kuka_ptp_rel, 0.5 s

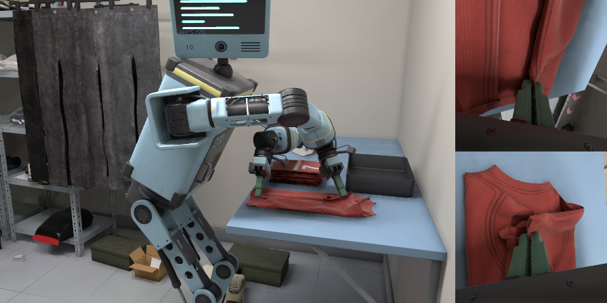R joints 125 -11 -123 77 78 -86 72, 544 -1 863, 43 -46 -78, 17 -80 57, 3. L joints 86 25 -93 136 46 -66 112, 258 -54 848, 2 -58 -82, 0 -82 58, 3. Torso joints 412. Base. Camera 567 -1427 1361, -29 93 -25, 96 29 0

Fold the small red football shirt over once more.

R: PTP_REL {A1 -2.54, A2 -1.50, A3 2.67, A4 -3.67, A5 -2.60, A6 -4.04, A7 -2.13}
R: GRIP(3.0)
L: PTP_REL {A1 0.07, A2 -0.06, A3 0.05, A4 0.02, A5 0.05, A6 -0.09, A7 0.05}
L: GRIP(4.5)
